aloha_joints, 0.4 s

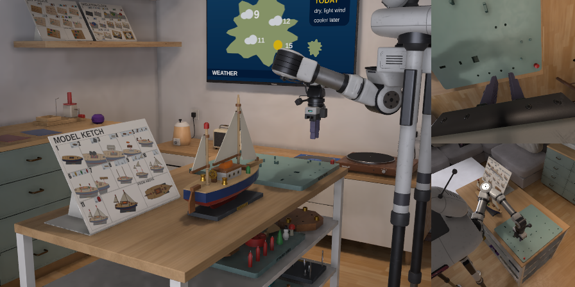R joints -46 110 90 137 76 76 -91, 541 -129 155, 0 1 -100, 3 -100 -1, 24. Torso joints 636. Base. Camera -260 1790 521, 55 -82 -19, -83 -56 0
[-0.804, 1.912, 1.567, 2.387, 1.329, 1.335, -1.581, 0.22, 0.636, 0.000, 0.000, 0.000]

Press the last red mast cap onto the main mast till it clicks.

[-0.462, 1.864, 1.714, 2.329, 1.447, 1.263, -1.855, 0.22, 0.636, 0.000, 0.000, 0.000]
